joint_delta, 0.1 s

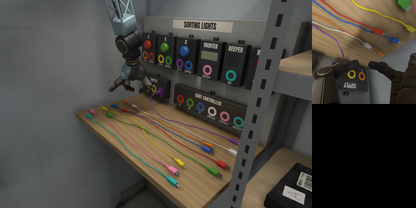R joints -16 56 1 102 -86 -11 -22, 773 265 97, 31 29 -90, -60 80 6, 23, tips 0 -24 158, 30 125 157, 0 22 160, -30 123 159. Torso joints 739. Camera 255 -535 447, 57 71 -40, 79 -62 3

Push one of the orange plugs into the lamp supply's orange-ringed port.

R486505489487372448551501t500500500i500500500m500500500r500502498
